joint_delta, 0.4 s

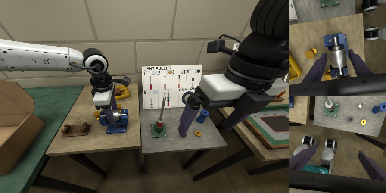R joints 117 56 -83 134 -59 100 -99, 280 -200 213, 0 0 -100, 0 -100 0, 128. L joints 113 25 -115 100 -71 73 155, 448 99 93, 0 0 -100, -100 4 0, 66. Torso joints 321. Base. Camera 152 -10 475, 73 -9 -68, -12 -99 0

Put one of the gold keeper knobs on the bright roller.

L528503522488530538487500 B500500500
